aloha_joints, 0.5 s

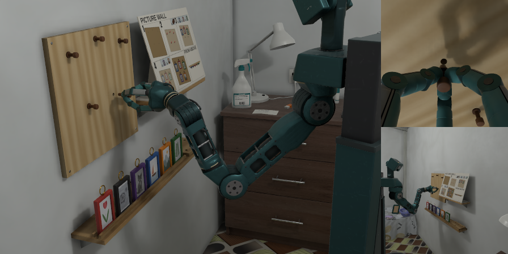R joints -54 42 117 -71 -64 -93, 539 360 1120, 89 45 -2, -40 77 -50, 4, tips 0 -12 151, 8 5 152, -8 5 152. Torso joints 455. Base. Camera -629 1132 1473, 71 -63 -32, -67 -74 -4
[-0.943, 0.732, 2.034, -1.244, -1.110, -1.625, 0.03, 0.000, -0.012, 0.151, 0.008, 0.005, 0.152, -0.008, 0.005, 0.152, 0.455, 0.000, 0.000, 0.000]

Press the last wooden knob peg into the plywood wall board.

[-0.933, 0.739, 2.016, -1.235, -1.103, -1.611, 0.00, 0.000, -0.003, 0.147, -0.001, -0.001, 0.146, 0.002, -0.001, 0.146, 0.455, 0.000, 0.000, 0.000]
